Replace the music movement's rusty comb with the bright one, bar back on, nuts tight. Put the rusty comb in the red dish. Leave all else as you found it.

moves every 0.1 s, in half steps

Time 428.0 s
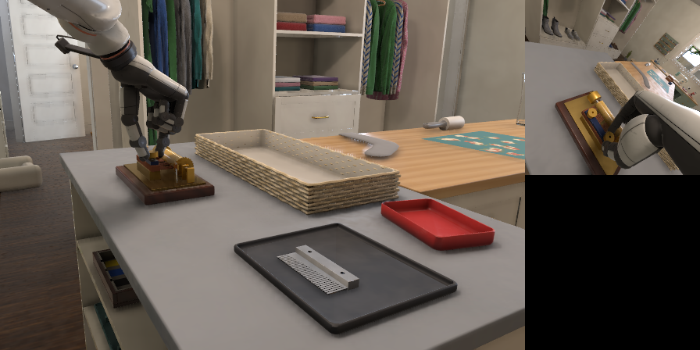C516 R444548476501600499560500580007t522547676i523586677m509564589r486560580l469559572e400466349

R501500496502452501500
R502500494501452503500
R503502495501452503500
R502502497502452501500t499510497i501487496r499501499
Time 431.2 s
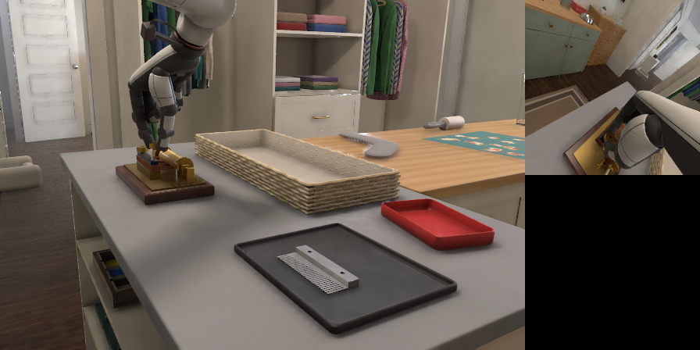C516 R447542472500600500424500565007t520547676i522586677m509564589r485561579l469559572e419476369

R526498462500534500500
R528500459500536500500
R528500459501536498500
R530500460501536498500t502510497
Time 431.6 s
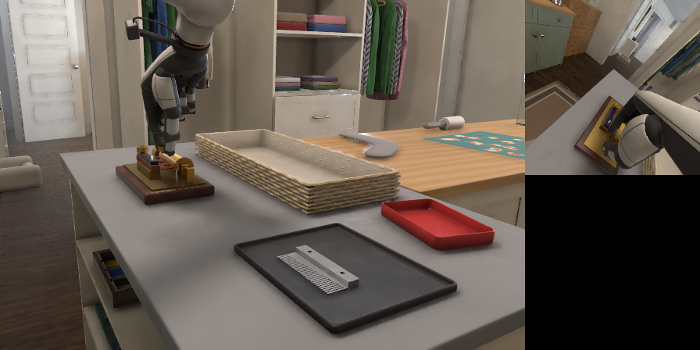C516 R453542464499600500445500583007t520547676i522586677m509564589r485561579l469559572e415470358

R527500460501534498500
R528500459498534499500
R528500459498534499500t502512497i502487496
R530500460499536497500
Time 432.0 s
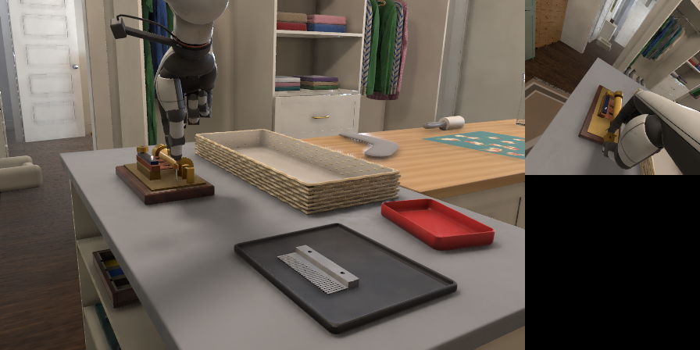C516 R459542456499600500469500595007t521547676i522586677m509564589r485561579l469559572e409467348

R528500459501536498500
R527498460501534498500
R528500459499536497500
R527500460498536499500
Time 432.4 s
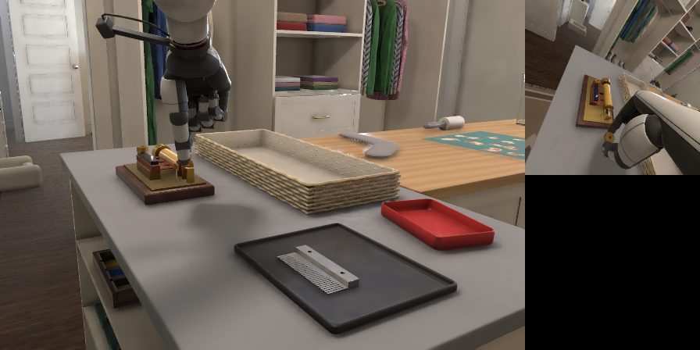C516 R467542446499600500500500600007t521547676i522586677m509564589r485561579l469559572e403465340

R526502462498534499500
R527508465499534497500
R524516468499534497500
R519524472498536499500
